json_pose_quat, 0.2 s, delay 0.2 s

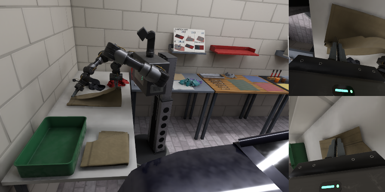R 667 -302 837, 61 35 -71, -21 -79 -57, 5. L 293 -147 974, -4 -17 -98, 97 -26 0, 5. Base. Camera 620 1242 1626, -36 -81 -46, -93 37 7
{"right": {"position": [0.667, -0.302, 0.837], "rotation": [0.256, -0.903, 0.197, -0.282], "gripper": 0.005}, "left": {"position": [0.293, -0.147, 0.974], "rotation": [0.055, 0.790, 0.608, -0.067], "gripper": 0.005}, "base": [0.000, 0.000, 0.000]}

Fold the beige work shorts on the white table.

{"right": {"position": [0.666, -0.305, 0.846], "gripper": 0.050}, "left": {"position": [0.293, -0.148, 0.974]}}
